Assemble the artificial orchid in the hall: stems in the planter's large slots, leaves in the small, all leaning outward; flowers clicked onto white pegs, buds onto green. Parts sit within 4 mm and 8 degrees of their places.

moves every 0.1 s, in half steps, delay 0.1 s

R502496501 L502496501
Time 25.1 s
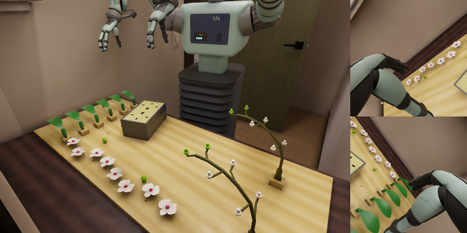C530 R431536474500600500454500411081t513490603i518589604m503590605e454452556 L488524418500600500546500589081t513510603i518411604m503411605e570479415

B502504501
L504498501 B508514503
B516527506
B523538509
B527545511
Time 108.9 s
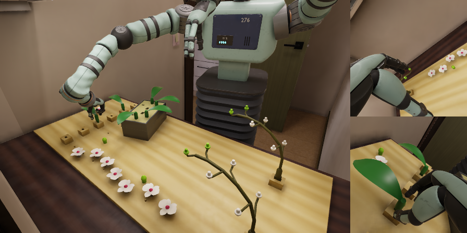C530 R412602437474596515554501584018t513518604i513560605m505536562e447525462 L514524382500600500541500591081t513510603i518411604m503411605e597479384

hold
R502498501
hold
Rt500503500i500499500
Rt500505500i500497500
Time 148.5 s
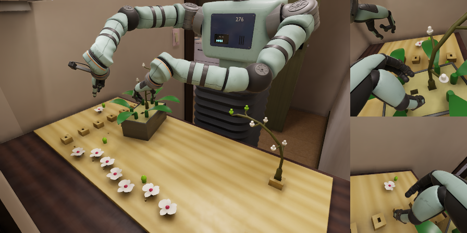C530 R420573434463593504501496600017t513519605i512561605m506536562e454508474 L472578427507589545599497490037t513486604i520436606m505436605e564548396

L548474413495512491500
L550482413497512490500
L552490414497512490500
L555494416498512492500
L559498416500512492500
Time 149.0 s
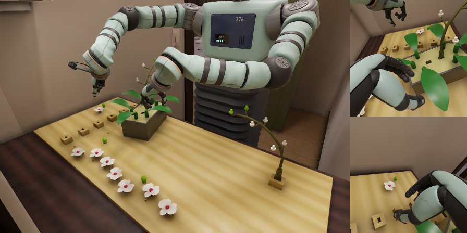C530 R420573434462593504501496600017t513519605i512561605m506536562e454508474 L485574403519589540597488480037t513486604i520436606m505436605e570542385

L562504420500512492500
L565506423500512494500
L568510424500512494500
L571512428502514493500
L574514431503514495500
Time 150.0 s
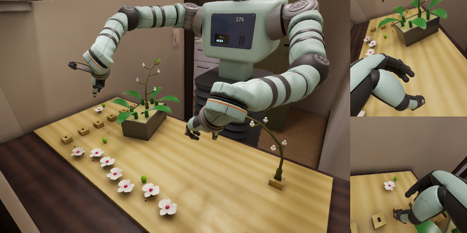C530 R420573434462593504501496600017t513519605i512561605m506536562e454508474 L524581362536585538588482456037t513486604i520436606m505436605e587538375

L588520452506516500500
L588520458506516500500
L591520463508518500500
L593520467509518502500
L588518475507516502500
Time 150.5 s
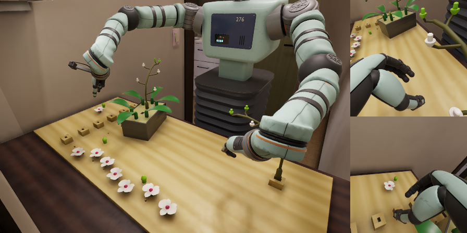C530 R420573434462593504501496600017t513519605i512561605m506536562e454508474 L548588350541583538580487441037t513486604i520436606m505436605e593538373

L582518483507514502500
L568516491507512502500
L553514497505510503500
L535512505502508501500
L519508509502504499500
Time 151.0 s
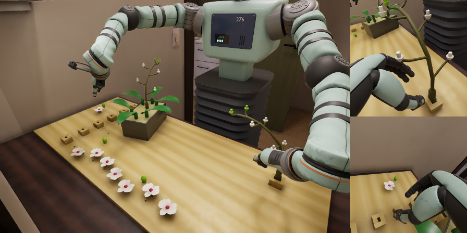C530 R420573434462593504501496600017t513519605i512561605m506536562e454508474 L566593345542582539573494432037t513486604i520436606m505436605e597539372

L509502508
L504498507
hold
hold
L501496504
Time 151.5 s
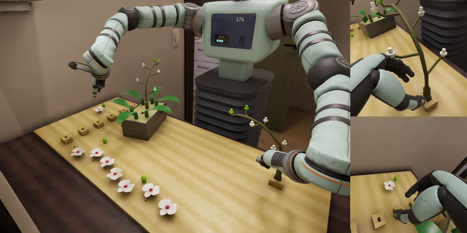C530 R420573434462593504501496600017t513519605i512561605m506536562e454508474 L568594346543581539573494431037t513486604i520436606m505436605e599540372

hold
L505500509
L509508518501502502500
L517520522
L521530523
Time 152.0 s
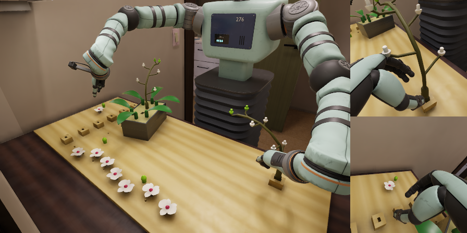C530 R420573434462593504501496600017t513519605i512561605m506536562e454508474 L569596348543582538572495431037t513486604i520436606m505436605e601542372

L518528520
L513518515
L507508510
L504502505
hold
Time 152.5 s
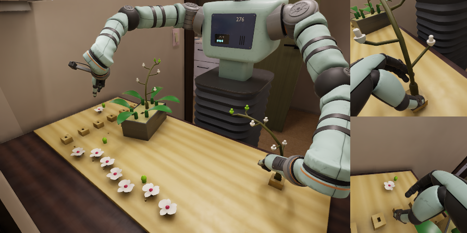C530 R420573434462593504501496600017t513519605i512561605m506536562e454508474 L573603351543582539572495431037t513486604i520436606m505436605e607547374

hold
Lt500495501i500506500m500504501
hold
Lt500495500i500506499m500504500
Lt500495500i500507500m500505500
Lt500494500m500506500
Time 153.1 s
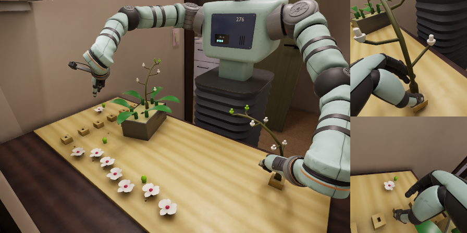C530 R420573434462593504501496600017t513519605i512561605m506536562e454508474 L573603351543582539572495431028t513481605i520441605m505439606e607547374

Li500505500
Lt500495500i500506500m500505500
Lt500495500i500506500m501506500
Lt500494500i500506500
Lt500499500i500506500m500506500
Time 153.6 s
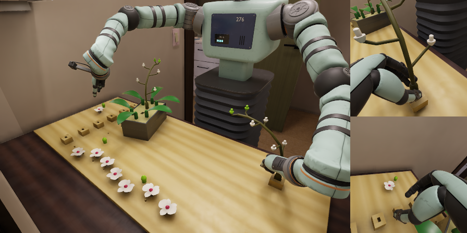C530 R420573434462593504501496600017t513519605i512561605m506536562e454508474 L572603351543582539572495431014t513475605i520450606m505447606e607547374

Li499502499m500506499
Lt500494499i499503499m500502499
Lt501487496i499504498m500502498
Lt501482495i499506498m499504498
L501492504t502482494i498508497m499506497
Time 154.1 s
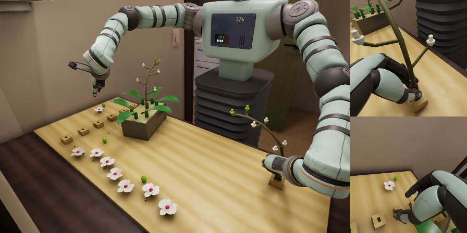C530 R420573434462593504501496600017t513519605i512561605m506536562e454508474 L572603351543582539572495431009t513474605i520453606m506451605e607547374

L501486504t502484495
L501480504m500507497
L502472506
L500468506
L501468504
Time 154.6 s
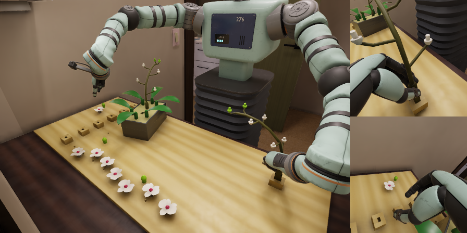C530 R420573434462593504501496600017t513519605i512561605m506536562e454508474 L572599351543582538572495431008t513472605i520453606m505450605e610546373

L501474502
hold
hold
L501496504
hold
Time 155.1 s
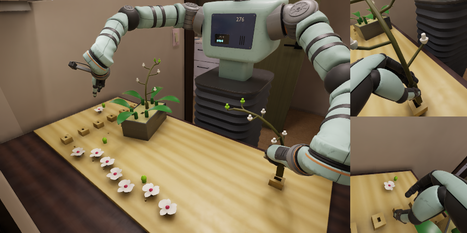C530 R420573434462593504501496600017t513519605i512561605m506536562e454508474 L572595351543582539572495431008t513472605i520453606m506450605e612544372

hold
hold
hold
L497496505
hold
hold
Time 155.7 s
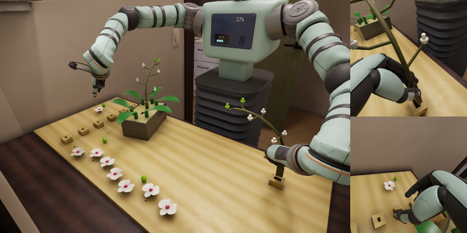C530 R420573434462593504501496600017t513519605i512561605m506536562e454508474 L572595351543582539572495431008t513472605i520453606m506450605e612544372

hold
L491490505500496500500
L477482507500490500500
L459480508499482498500
L441484506499476496500
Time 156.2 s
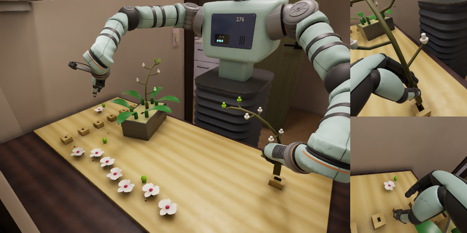C530 R420573434462593504501496600017t513519605i512561605m506536562e454508474 L570593352542582540574495433008t513472605i520453606m506450605e612543372

L427486508497470497500
L417488509497466497500t500485495
L416488512497464497500
L415488514495464497500
L416488518495466497500
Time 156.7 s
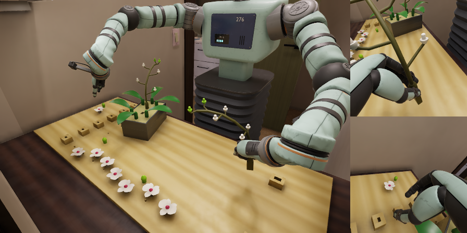C530 R420573434462593504501496600017t513519605i512561605m506536562e454508474 L549590354532581549590490457007t513472605i520453606m506450605e604544373

L414490520496464499500
L415490522496464499500
L415488524496464499500
L417488528494466500500
L418488532494466500500
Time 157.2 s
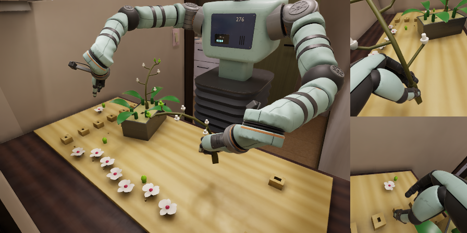C530 R420573434462593504501496600017t513519605i512561605m506536562e454508474 L525588359517582555598487489007t512472605i520453606m506450605e597545375

L419486536494464502500
L422484539494464502500
L421484545494466502500
L423484549494466502500
L427484556495464504500
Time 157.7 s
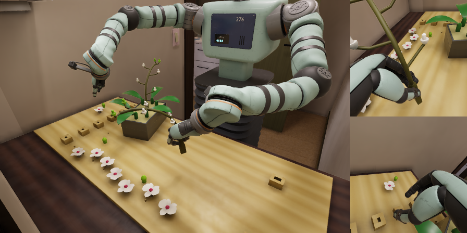C530 R420573434462593504501496600017t513519605i512561605m506536562e454508474 L502585368500585553597486521007t512472605i520453606m506450606e592547377

L432482561495464504500
L436482566495466504500
L441482571495468504500
L447484578497466505500
L452484580497466505500
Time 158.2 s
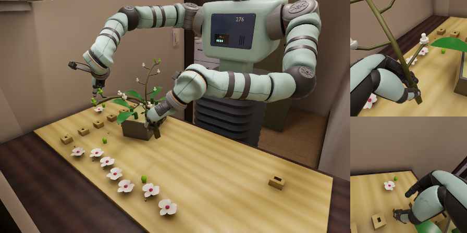C530 R420573434462593504501496600017t513519605i512561605m506536562e454508474 L482581384483587546585490551007t512472605i520453606m506450606e584547380

L458484585495466506500
L463486590495466506500
L470488592497466505500
L475490593497468505500
L482494588497470505500
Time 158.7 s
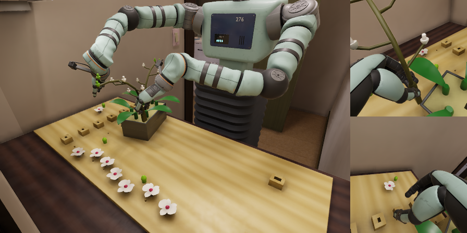C530 R420573434463593504501496600017t513519605i512561605m506536562e454508474 L470578407466587535565495576007t512472605i520453606m506450606e572552391

L488496581498472507500
L493500569499482504500t502485495i499507498m499508496
L495502556501492502500e476502532
L497506534e484492509
L501510516e491490498
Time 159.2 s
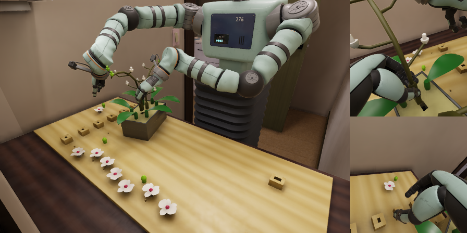C530 R420573434463593504501496600017t513519605i512561605m506536562e454508474 L465578427456586526549499587007t513472605i521453606m505451605e562557406

L504506505e497492497
L504500501
hold
hold
hold
hold
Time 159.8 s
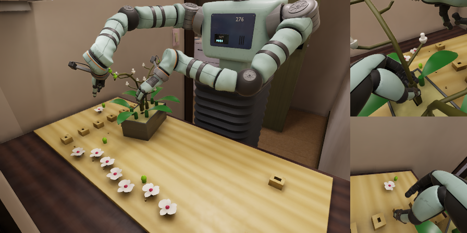C530 R420573434463593504501496600017t513519605i512561605m506536562e454508474 L465580430456586526549499587007t513472605i521453606m505451605e562555406

L504496499
L505496496
hold
hold
hold
L504502501497504503500
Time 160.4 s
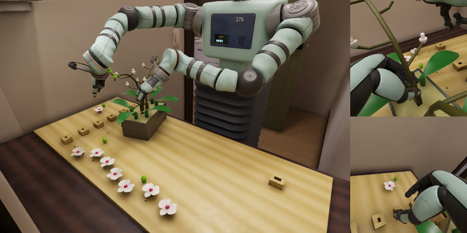C530 R420573434463593504501496600017t513519605i512561605m506536562e454508474 L465580429456586526549499587007t513472605i521453606m505451605e562555405

L504508501497508503500
L504508499
L501506498498502501500
L501504496
L501504498
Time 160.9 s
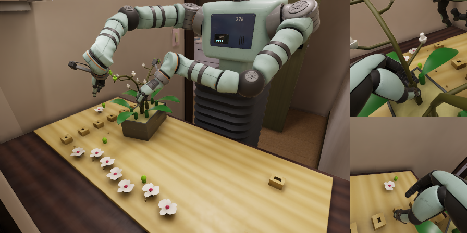C530 R420573434463593504501496600017t513519605i512561605m506536562e454508474 L465583429456586526552501585007t513472605i521453606m505451605e563556404

L502508499t500486495i497508497m500507497
L502510501
L505508503
hold
hold
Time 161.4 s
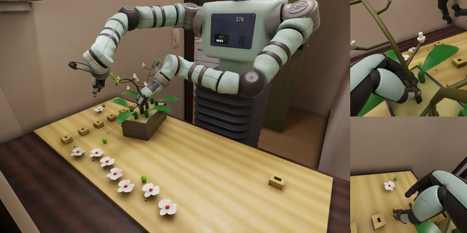C530 R420573434462593504501496600017t513519605i512561605m506536562e454508474 L465585429456586525552501585007t513471605i520453606m505451605e563556404

hold
L502508501
L502518501
L502524501
L502524501
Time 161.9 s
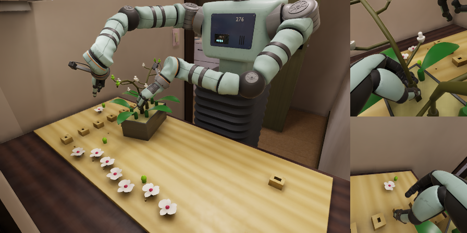C530 R420573434462593504501496600017t513519605i512561605m506536562e454508474 L465587429456586525552501585007t513471605i520453606m505451605e564557405

L502520501
L502514501
L502508501
Lt498486495
hold
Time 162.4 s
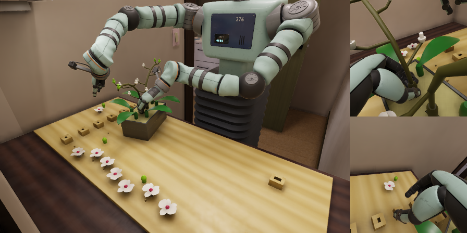C530 R420573434462593504501496600017t513519605i512561605m506536562e454508474 L465590429456586525552501585007t513472605i520453606m505451605e564558406

hold
R515492500499496498500 L502500499t499493498i499504499m500503499
R527484499499490496500 L502498499t501500500i500499500m500501500
R542474494499484496500 Lt500501500m500499500
R557466490496478495500 L502498501t500501500i500498500m500498500
R568460491496472493500 Lt500501500i500498500m500497500
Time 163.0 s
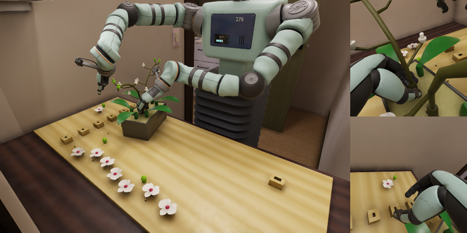C530 R427569433465594499492497600017t513519605i512561605m506536562e453504476 L465590429456586525552501585010t513474605i520452606m505450605e564558405

R576452489498468492500 Lt500502500i500497500m500497500
R576448491498468494500 Lt500508499i500489499m500491500
R574446491497468497500 Lt500513499i500486499m500487500
R572442490498466499500 Lt500510499i500487499
R570440490499466498500 L504494499t499506500m500494500
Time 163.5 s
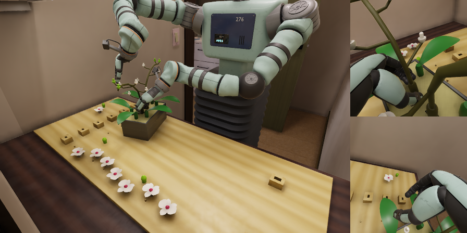C530 R446557429471595486462502593017t513519605i512561605m506536562e452493480 L465590429456586526552501585030t513483604i520440605m505440605e564558406

R566440491500466500500 L512486490i500497500m500496500e506494484
R564440490500466500500 L521478477e515494473
R561438489501466502500 L531464462499500502500m500497500e525496464
R559438489501466504500e526448495 L541452455498500501500m500499500e533494457
R554442491501470504500e527450494 L554442457496498495500m500501500e534492459
